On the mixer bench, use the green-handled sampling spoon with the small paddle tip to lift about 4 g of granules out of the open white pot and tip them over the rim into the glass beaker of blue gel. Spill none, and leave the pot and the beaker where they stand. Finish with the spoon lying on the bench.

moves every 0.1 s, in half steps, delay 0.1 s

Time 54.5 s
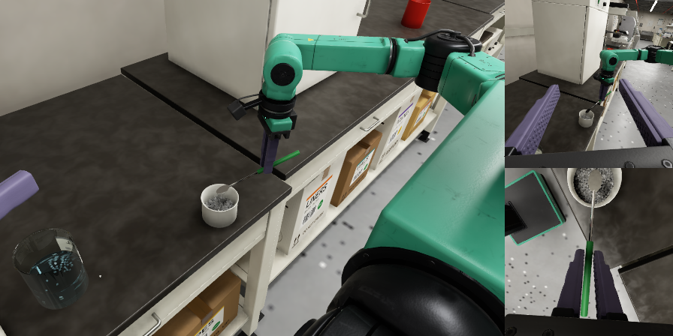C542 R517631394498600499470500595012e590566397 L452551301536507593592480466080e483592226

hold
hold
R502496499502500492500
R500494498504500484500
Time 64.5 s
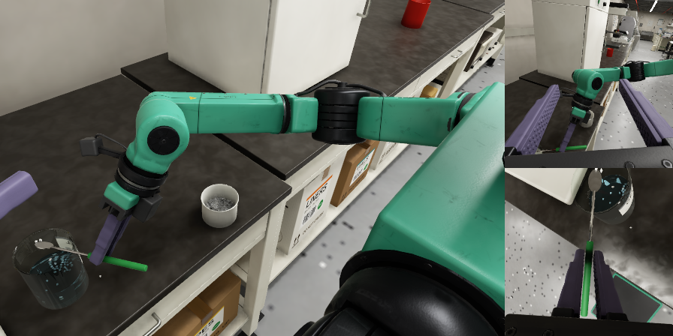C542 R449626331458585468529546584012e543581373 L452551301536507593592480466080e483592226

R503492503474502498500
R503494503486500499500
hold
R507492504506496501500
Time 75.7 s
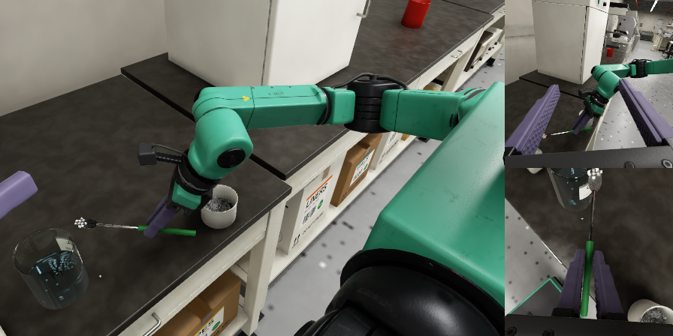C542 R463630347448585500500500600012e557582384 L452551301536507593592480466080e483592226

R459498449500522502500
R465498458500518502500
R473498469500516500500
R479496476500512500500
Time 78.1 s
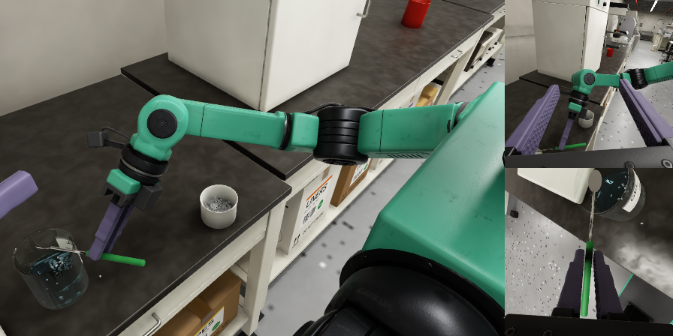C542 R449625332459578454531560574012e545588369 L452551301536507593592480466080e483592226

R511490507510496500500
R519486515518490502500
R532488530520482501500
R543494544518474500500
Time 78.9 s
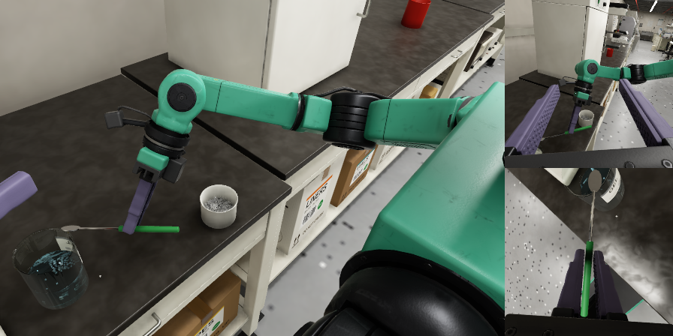C542 R460623345467586460509545589012e551585378 L452551301536507593592480466080e483592226

R555498569516464500500
R553498569516464500500
R551500568515464499500e517488516
R549502570515464499500
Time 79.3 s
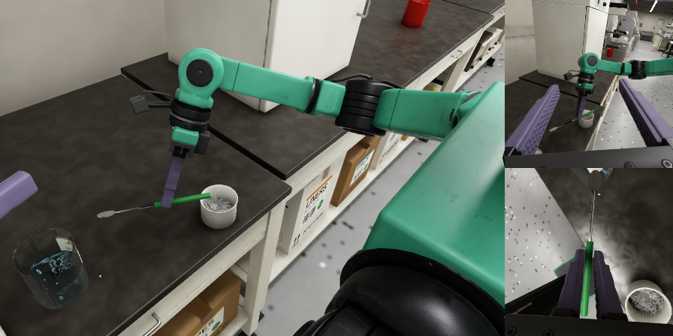C542 R473623362478591464481533593012e558582385 L452551301536507593592480466080e483592226

R547506567515464499500
R544508564516464500500
R542512564516464500500
R540512563516464502500
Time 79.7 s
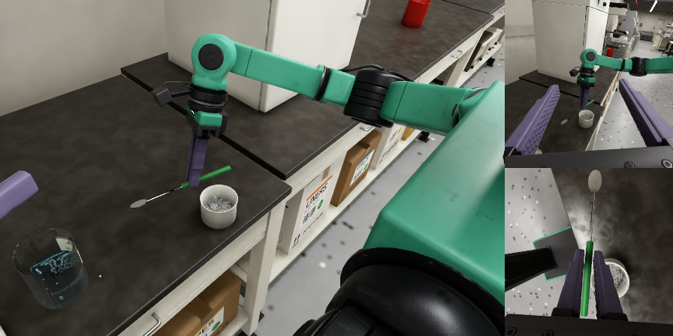C542 R482625376487594469456522587012e562579388 L452551301536507593592480466080e483592226

R539512561514464501500
R539512559515464499500
R535510558516466500500
R533510558516466502500
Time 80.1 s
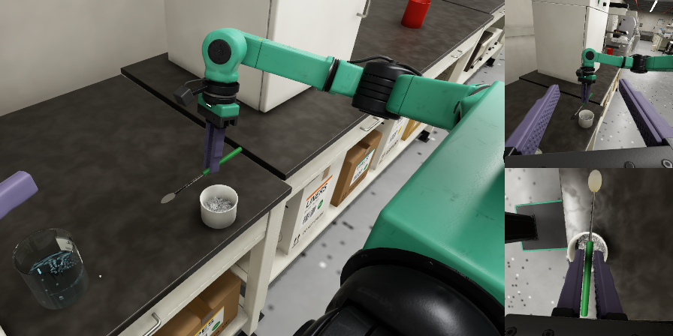C542 R490627390494597477434513574012e565576391 L452551301536507593592480466080e483592226

R532508553514464501500
R530508553516464500500
R529508548516464500500
R530508546514466501500
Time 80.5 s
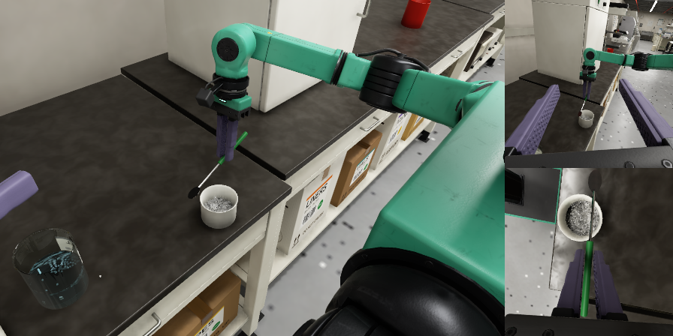C542 R496630401498599488417505555012e568574392 L452551301536507593592480466080e483592226

R526506537512470501500
R521504530510476500500
R514502520508484500500
R509500513506490499500
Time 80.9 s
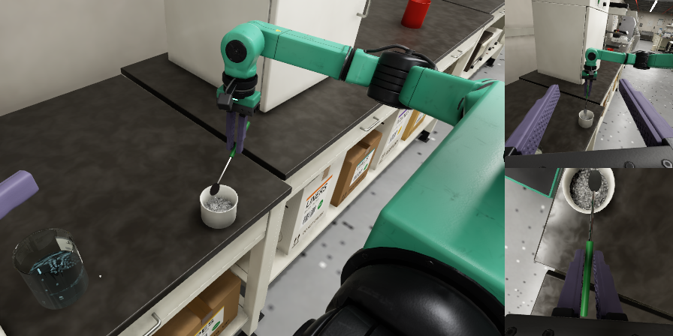C542 R501631409499600496407501537012e572573394 L452551301536507593592480466080e483592226

hold
hold
hold
R505496497506500499500
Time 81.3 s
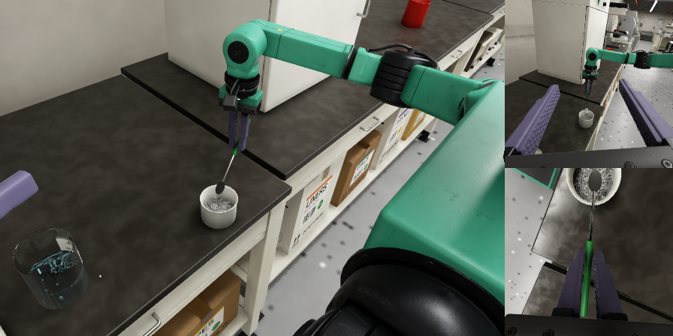C542 R501631410499600498406500534012e572573394 L452551301536507593592480466080e483592226

R506494493514502495500
R505492487523502491500
R504490483532504487500
R505492481534504486500
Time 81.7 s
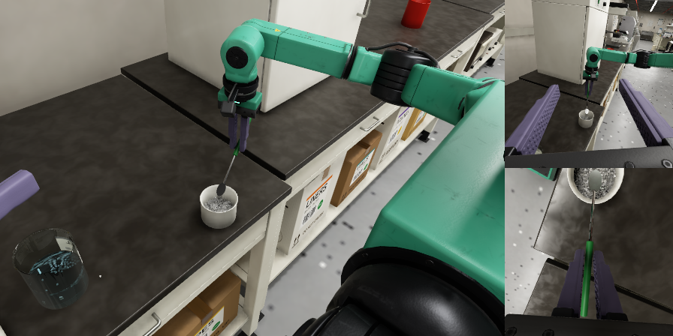C542 R502631409503600508406500535012e572572394 L452551301536507593592480466080e483592226

R503492478534504486500
R504494476534504486500
R502498474534504486500
R498504475534502486500
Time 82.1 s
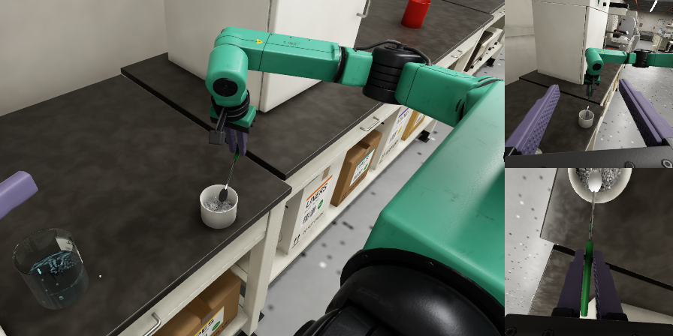C542 R502629404515592536407500538012e564571392 L452551301536507593592480466080e483592226

R496512474532502487500e448498477
R494516476527500490500e449496475
R495520478518500492500e458494477
R499522487502500499500e482490491
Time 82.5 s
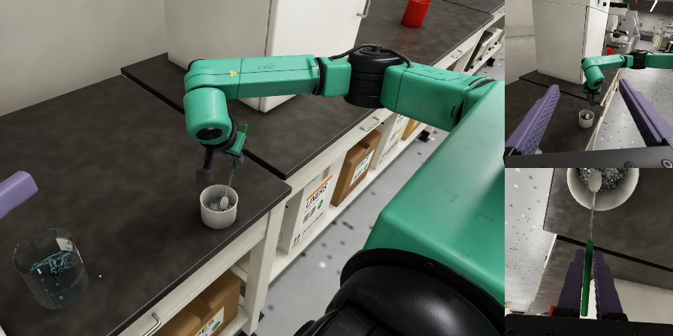C542 R501632399522581554408500539012e556570388 L452551301536507593592480466080e483592226

R502522499484500506500e510490509
R507522506470500513500e534496521
R507522506465500516500
R506524501465500516500
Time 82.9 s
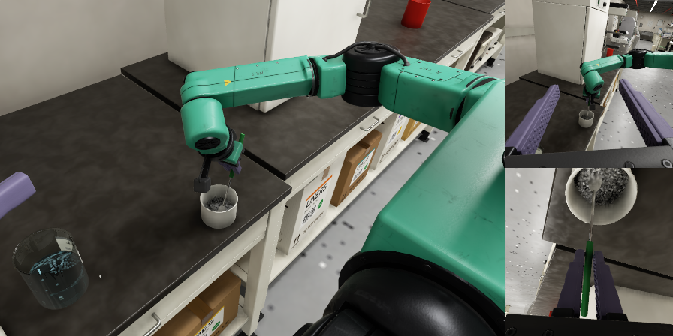C542 R500637398519588544408500539012e559569390 L452551301536507593592480466080e483592226

R502522499466500514500
R501514502468498513500
R506506510468498515500
R509502515467500517500e543514511
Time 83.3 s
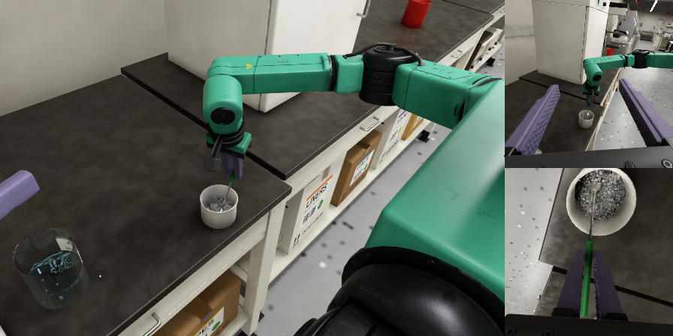C542 R500641398511596524408500539012e565571392 L452551301536507593592480466080e483592226

R511502515465500516500e538518505
R511504515465500516500
R509506513466500514500
R506508510470500511500
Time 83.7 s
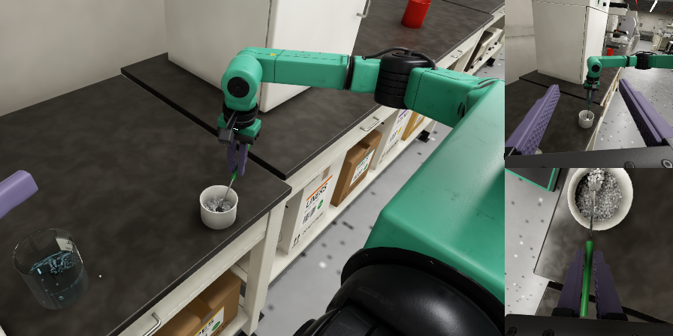C542 R502642402499600498408500538012e574574394 L452551301536507593592480466080e483592226

R504506507477500511500
R505504505485502509500
R508502508490504506500
R514504510486510505500
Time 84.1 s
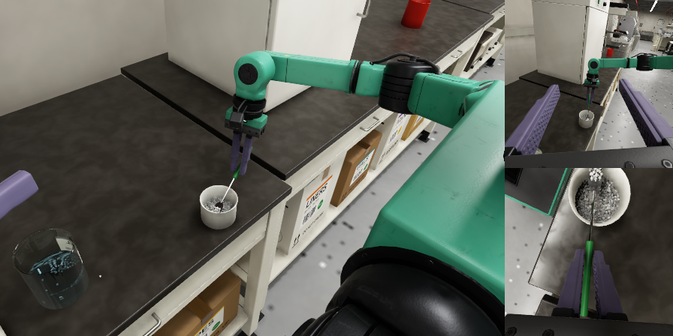C542 R503644404491598480408500539012e577577393 L452551301536507593592480466080e483592226

R520504509482516508500
R522506510478520513500
R522508510476520515500
R521510507473518510500
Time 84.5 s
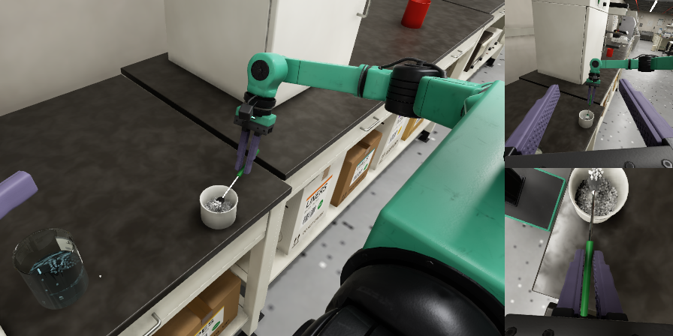C542 R506645406481593468413500550012e582579393 L452551301536507593592480466080e483592226

R514508501472512505500
R506504499479506503500
R500500498489502503500
R500498498503502511500
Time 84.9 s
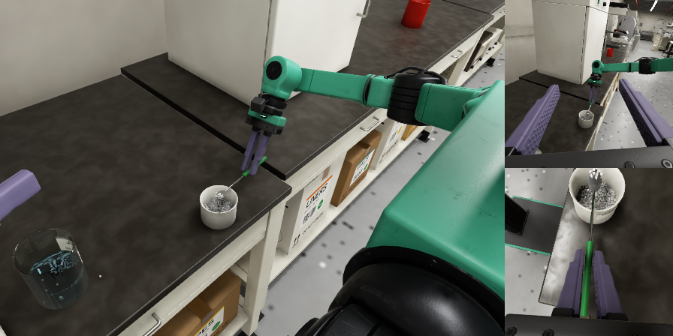C542 R508647407474585454418506556012e580582392 L452551301536507593592480466080e483592226

R502494499514502520500
R504490499511502515500
R504488499
R502488499497500495500
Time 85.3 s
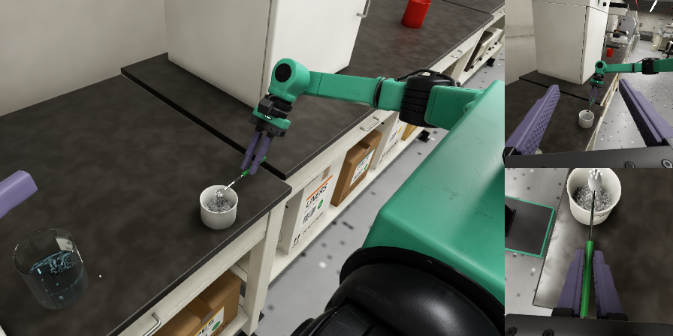C542 R508646407466585459418495557012e588582392 L452551301536507593592480466080e483592226

R500488500496498491500
R498494500496498491500
R500496498499500496500
hold
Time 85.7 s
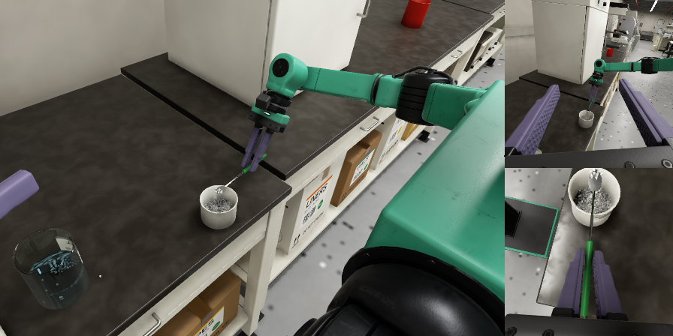C542 R508644407470585457418500557012e585581392 L452551301536507593592479466080e483592226

hold
hold
hold
hold
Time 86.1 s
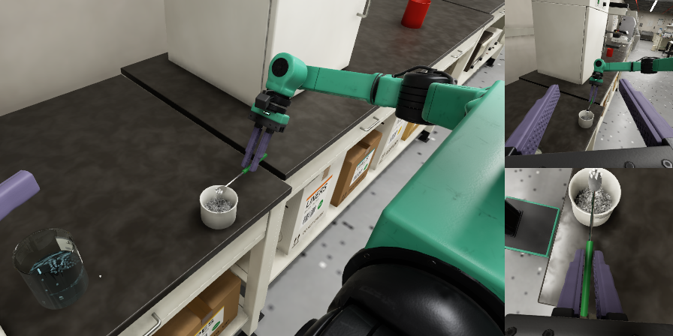C542 R509644407470585457418500557012e585581392 L452551301536507593592480466080e483592226

R499498496
R498496493500502500500
R497492489500506500500
R492488484500510502500
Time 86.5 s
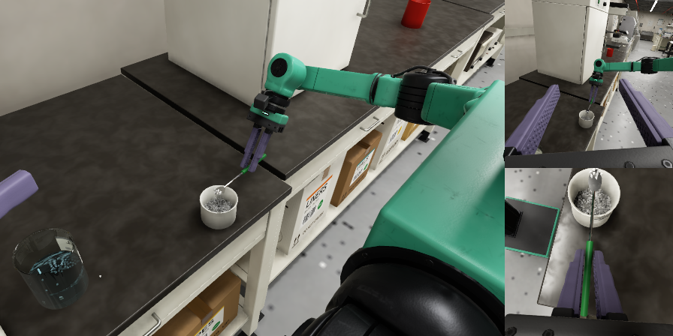C542 R508644406470585457419500558012e586581392 L452551301536507593592480466080e483592226

R487484476500514502500
R483480469500516500500
R478476464500518500500
R473474458498520501500
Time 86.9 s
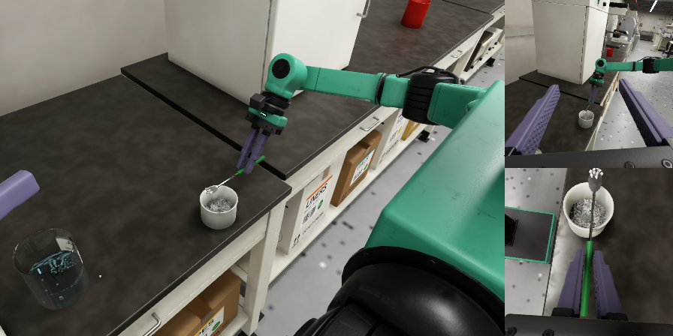C542 R505641402466585461424500565012e589580392 L452551301536507593592480466080e483592226

R470474455498522501500
R468474453500522500500
R467474451500524500500
R465476448500524502500
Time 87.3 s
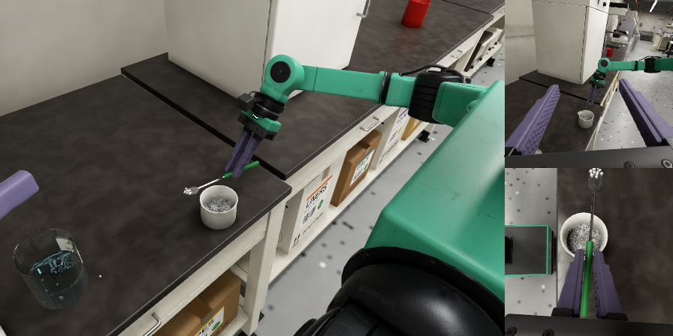C542 R498636392460585466436500576012e591580393 L452551301536507593592480466080e483592226

R463478448500524502500
R464482446500526500500
R462486445498526500500
R461490443498526501500
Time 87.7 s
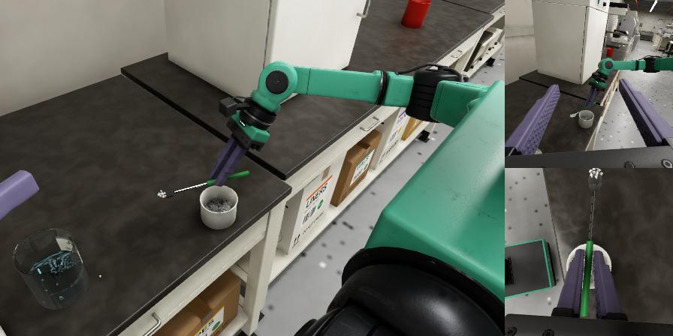C542 R489631380454585476453500588012e588580393 L452551301536507593592480466080e483592226

R459492440500526502500
R458496438500528500500
R454496437500528500500
R452496437500528500500
